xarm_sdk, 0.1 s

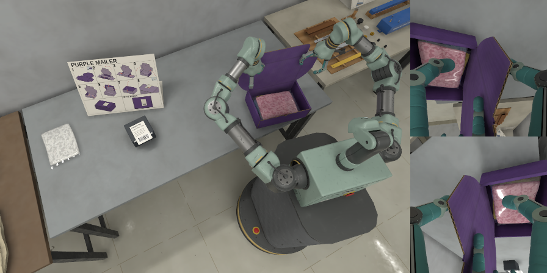R 563 -176 1029, 16 17 -97, -71 70 0, 78, tips 0 -47 146, 40 23 146, -40 23 146. L 566 142 1028, 16 -17 -97, 72 69 0, 78, tips 0 47 147, 41 -23 147, -40 -23 147. Base. Camera -128 559 1978, 42 -11 -90, -26 -96 0
right.set_servo_cartesian([563.4, -175.8, 1028.7, 179.8, 13.7, -134.6])
right.set_gripper_position(464)
right.move_thumb(0.0, -47.0, 146.3)
right.move_index(40.4, 23.1, 146.3)
right.move_middle(-40.4, 23.5, 146.2)
left.set_servo_cartesian([566.4, 142.1, 1028.5, -179.9, 13.5, 133.9])
left.set_gripper_position(464)
left.move_thumb(0.0, 47.1, 146.5)
left.move_index(40.7, -23.3, 146.7)
left.move_middle(-40.0, -23.2, 146.7)
base.move(0.0, 0.0, 0.0)

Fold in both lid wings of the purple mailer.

right.set_servo_cartesian([554.1, -168.9, 1031.4, 176.7, 13.2, -147.3])
right.set_gripper_position(468)
right.move_thumb(0.0, -47.4, 146.0)
right.move_index(40.8, 23.2, 146.3)
right.move_middle(-40.6, 23.8, 146.2)
left.set_servo_cartesian([556.1, 135.6, 1030.2, -176.8, 13.3, 146.6])
left.move_thumb(0.0, 46.8, 146.6)
left.move_index(40.5, -23.2, 146.8)
left.move_middle(-40.5, -23.3, 146.7)
base.move(0.1, 0.2, 0.0)
